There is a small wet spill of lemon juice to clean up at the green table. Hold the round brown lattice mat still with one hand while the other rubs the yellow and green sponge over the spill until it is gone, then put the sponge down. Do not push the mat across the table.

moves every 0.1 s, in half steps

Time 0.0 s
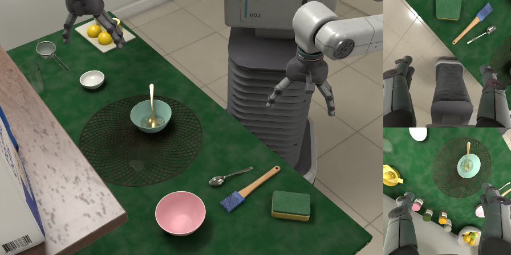C546 R427672499500600500599500484126t500425646i512574647m488574647e423627592 L557694454500600500401500516126t500575645i512426647m488426647e646649483

R503496503 L503498501
R503502501 L503504501e496514495
R502516499e507504491 L503518501e494540487
R501536497502500499500e509518490 L502536499502500499500e495566478
R501548497e508534488 L501550497e495580474
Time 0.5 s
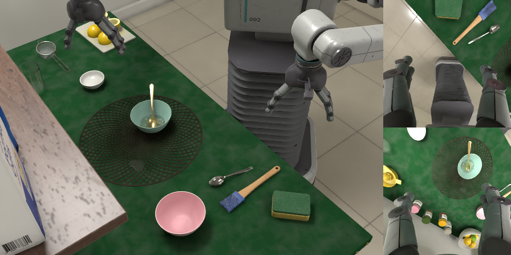C546 R427676498500600501599500484126t500425646i512574647m488574647e424629592 L557699454500600501401500516126t500575645i512426647m488426647e645657481

R501556497e504546489 L501558497e497584473
R503550501501500502500e503548492 L503552501500500500500e500580474
R504540505e502550490 L502542504e498574475
R504536505500500500500e502548490 L502536504e496568476
R502536504e502546490 L503536503e496566476
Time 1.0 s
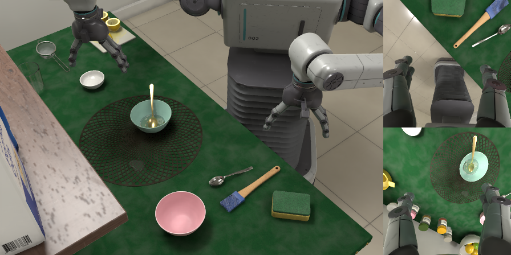C546 R427690497500600501599500484126t500425646i512574647m488574647e424642591 L557713453500600501401500516126t500575645i512426647m488426647e645677474

R502538504e504546489 L503538503e496568476
R502534504e505546491 L503534501e493566475
R502534505e508546492 L502534504e492570473
R502526505498500501500e511544495 L502528504e491566474
R503514507e514540496 L502516505498500501500e489560474
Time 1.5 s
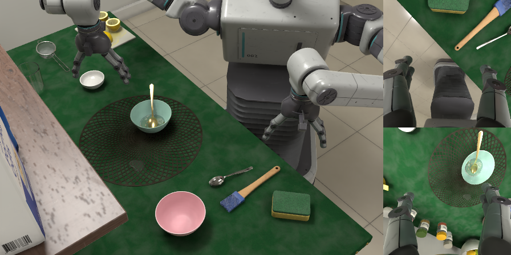C546 R426701498500600501599500484126t500425646i512574647m488574647e426655592 L557724454500600501401500516126t500575645i512426647m488426647e645694467

R504500509498500501500e512518497 L503498507e490536482
Re507500495 Le493514494
R502490505
hold
L502504499500500500500
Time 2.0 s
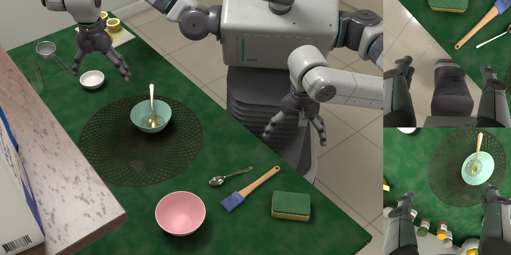C546 R427700499500600500599500484126t500425646i512574647m488574647e428657593 L557723455500600500401500516126t500575645i512426647m488426647e644698466

Rt500502500i500498500m500498500 L501502497t500498500i500502500m500502500
R503502501500496500500t500508500i500492500m500492500 L501500497497506503500t500492500i500508500m500508500e507494501
R501502506500492500500t500512500i500488500m500488500 L503500497494514507500t500488500i500512500m500512500e520484506
R499506507500486500500t500511500i500489500m500489500 L504500494492522512500t500489500i500511500m500511500e533476512
R497508508500482500500t500508499i500490499m500490499 L502500490490530517500t500492500i500511500m500511500e539484514
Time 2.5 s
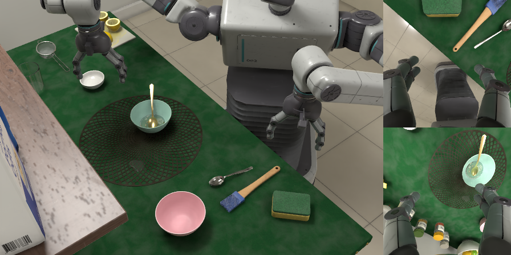C546 R426701499500600500600500491105t500438646i512560647m488560647e427659593 L557723453494600496404495528106t500562646i512439647m488439647e648695467

R495516509500480500500t500506500i500489500m500489500 L502502484488534518500t500494500i500511500m500511500
R493518509500480500500t500505500i500489500m500489500 L499504478486534519500t500495500i500509500m500509500
R491524510501480502500t500506500i500488500m500488500 L500504474486532519500t500494500i500504500m500504500
R492526512501480502500t500507500i500489500m500489500 L501504471488532518500t500493500i500503500m500503500
R490530513500480500500t500508500i500496500m500496500 L499506468488534518500t500499500i500504500m500504500
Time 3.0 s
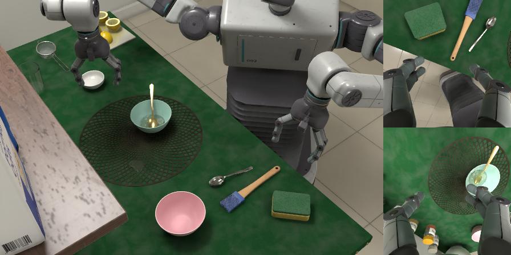C546 R424708502500600500600500510079t500447646i512544647m488544647e425664595 L556725446475596489419485557087t500553646i512449647m488449647e657698470

R490532513500480500500t500509500i500496500m500496500 L497506464486534519500t500502500i500501500m500501500
R490534513500480500500t500509500 L498506461486532519500t500498500
R492536512500480500500t500501500i500495500m500495500 L498506461488534518500t500492500i500505500m500505500e517542508
R492538512500480500500i500499500m500499500 L498506460488534518500t500498500i500500499m500500499
R493538509501482502500t500502500 L498508461488532518500t500500499i500499500m500499500
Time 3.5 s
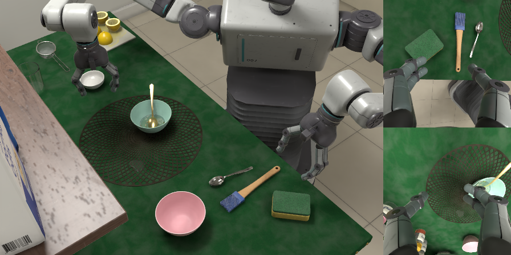C546 R421718504500600500596500527070t500453646i512540647m488540647e423669598 L554727436457590489443482580081t500550646i512452647m488452647e662707472

R495540509501480502500t500507499i500496499m500496499 L498508461487534521500
R497538508500480500500t500501500i500501500m500501500 L498508460487534521500
R497536508500480500500t500501500i500499500m500499500 L498508460486532519500
R496538506500480500500i500502500m500502500 L497506462486534519500
R498536505500480500500t500501500 L497506464486534519500
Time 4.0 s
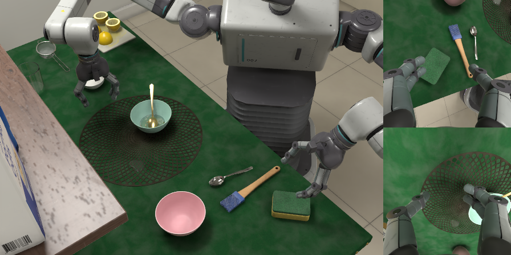C546 R419729505500600501590500544066t500457646i512540647m488540647e423672600 L553729425440580496473485595084t500551645i512450647m488450647e663715474

R502532504500480500500 L498506466488532518500
R502528504500480500500 L500504470486534519500
R501522502498482501500 L498502475486534519500
R502518504498486501500 L500504480486534519500
R502514504501492502500 L500504485488532518500
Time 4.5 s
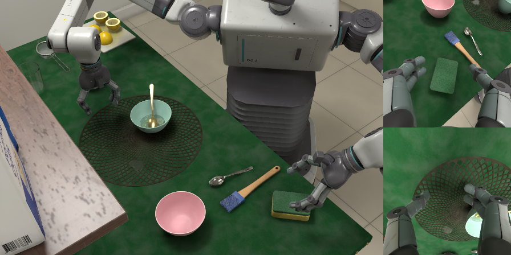C546 R419736506500600500582500557066t500457646i512541646m488541646e422673601 L552730418429570506502493600084t500551645i512450647m488450647e660722473

R502510504 L502500488489528516500
R501506502 L500500491492520512500
L501498497494510507500
L501498502
hold
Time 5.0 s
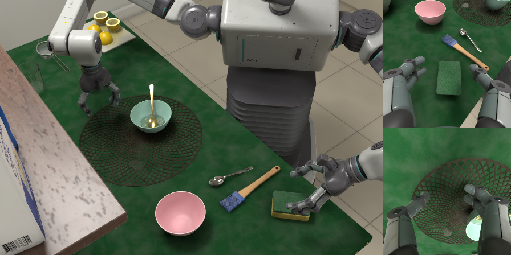C546 R419738506500600501581500558066t500457646i512541646m488541646e422674600 L552731416424564513517501598084t500551645i512450647m488450647e657726473

hold
hold
hold
R503496503
R503494503 L503494503
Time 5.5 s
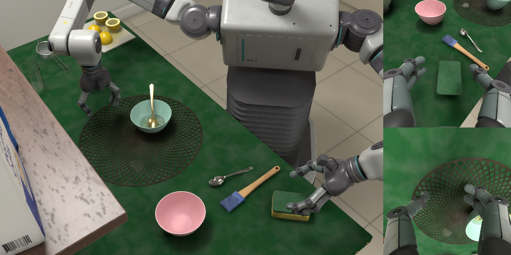C546 R419738506500600501581500558066t500457646i512541646m488541646e422674600 L552731416424564513517500599084t500551645i512450647m488450647e657726473

R503494503
L503496503
hold
hold
R501508502 L502506510500502500500t500498501
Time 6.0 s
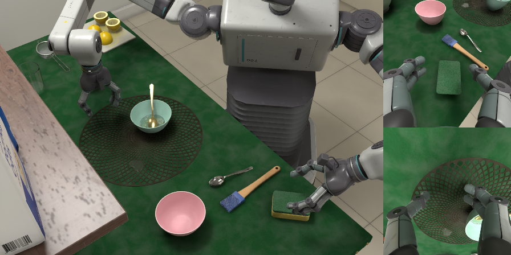C546 R419737506499600501581500558066t500457646i512541646m488541646e422674600 L552730417425564513517500599084t500551645i512450647m488450647e658725473

R501522502 L503516516t500494501i500504500m500504500
R503540503 L502536514t500498500i500502500m500502500
R503544503 L502550510t500496500i500503500m500503500
R503538501e489516490 L502556505t500490499i500507500m500507500
R501526502 L503546503t500501500i500502500m500502500
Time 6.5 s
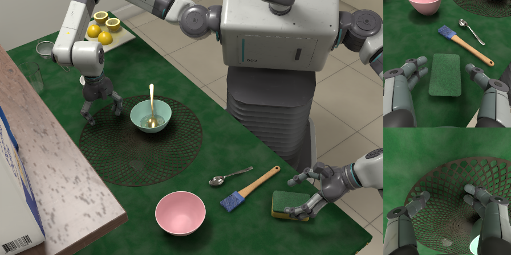C546 R419748506500600501581500558066t500457646i512541646m488541646e421675600 L552742419425564513518500598070t500543645i512455647m488455647e660730476

R502518504 L503534501i500498500m500498500
R502514504 L503522503
L501510502t500503500
L501502502
hold
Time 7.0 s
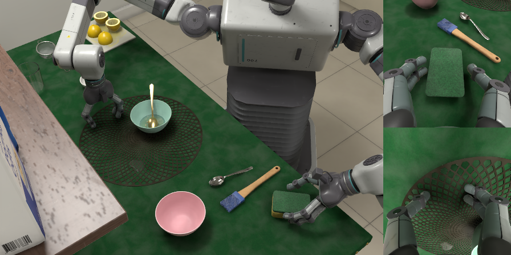C546 R419750506500600501581500558066t500457646i512541646m488541646e421675599 L552746419425564513518500598079t500549646i512452647m488452647e660733477

R503502501
Ri500500501m500500501 Lt500497500i500502500m500502500
Lt500491500i500508500m500508500
Lt500488500i500512500m500512500
Rm500501501 Li500512500m500512500
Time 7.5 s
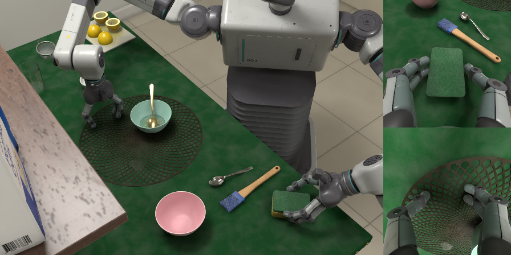C546 R419750506500600501581499558066t500458646i512541647m488541646e421676599 L552747419425564513518500598062t500540646i512461647m488460647e660733477

R501502502498500501500 Lt500490500i500511500m500511500
Lt500492499i500506499m500507499
Ri500501500 Lt500482496i500513497m500514497
Lt500475492i500519495m500520495
L503494501t500477493i500518496m500520496
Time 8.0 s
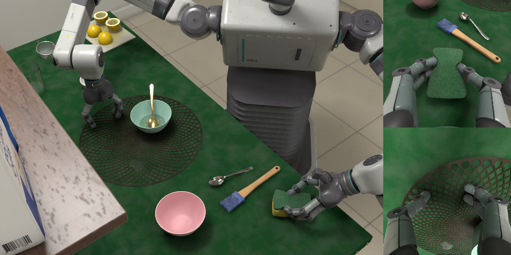C546 R419750506500600501581499558066t500458646i512541647m488541647e421676599 L552746419425564513518500598032t500524643i512476644m488472645e660733477

L503480501t500484496i500512498m500515497
L503462501t500492499i500506500m500510499e496480491
L497434503t500497501i500502501m500507500
L493416505t500498501i500501501m500506500
L488424507t500498500i500501500m500505499
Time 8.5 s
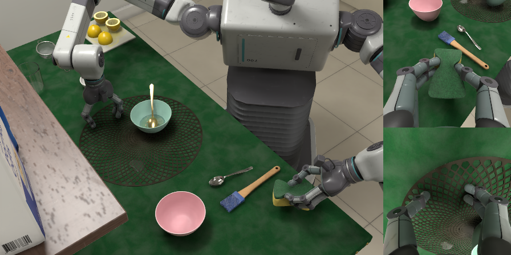C546 R419750506500600500581499558066t500458646i512541647m488541647e421675599 L551733420425564513518500598030t500524645i512478646m488474647e659727474

L485446506t500497499i500501500m500505499
L491474504t500498499i500501500m500504499
Li500500501
Lt500497499m500504499
L501496502t500497500m500504500
